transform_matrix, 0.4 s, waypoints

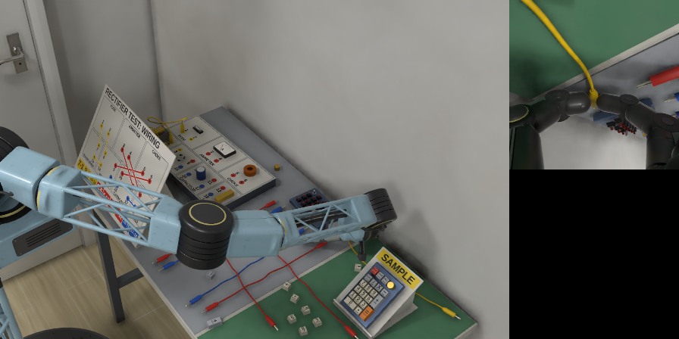R 829 -404 8, 23 46 -86, -77 63 13, 5, tips 0 -16 158, 30 125 156, 0 12 161, -30 120 161. Base. Camera -204 -1207 1358, 49 58 -65, 76 -64 1
matrix: -0.601 -0.765 0.230 0.829 -0.625 0.630 0.461 -0.404 -0.498 0.133 -0.857 0.008; gripper: 0.005; thumb: 0.000 -0.016 0.158; index: 0.030 0.125 0.156; middle: 0.000 0.012 0.161; ring: -0.030 0.120 0.161
base: 0.000 0.000 0.000

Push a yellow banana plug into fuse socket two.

matrix: -0.603 -0.765 0.227 0.830 -0.624 0.629 0.464 -0.401 -0.498 0.138 -0.856 0.007; gripper: 0.000; thumb: 0.000 -0.013 0.156; index: 0.030 0.118 0.162; middle: 0.000 0.004 0.156; ring: -0.030 0.121 0.160
